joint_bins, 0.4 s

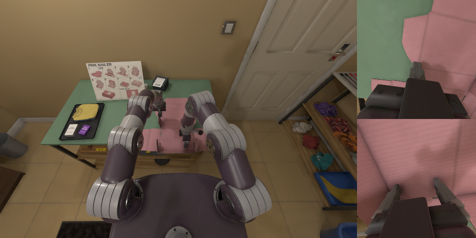R joints -20 64 15 87 -2 13 -68, 454 -51 755, 0 0 -100, 100 0 0, 89. L joints -6 77 6 49 -2 38 8, 647 135 808, 16 1 -99, 0 -100 -1, 0. Torso joints 745. Base. Head 0 54. Camera 34 1 1612, 57 0 -82, 0 -100 0

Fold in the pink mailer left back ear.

128 128 128 128 128 128 128 240 127 116 139 144 127 114 130 0 128 128 128 128 128 128
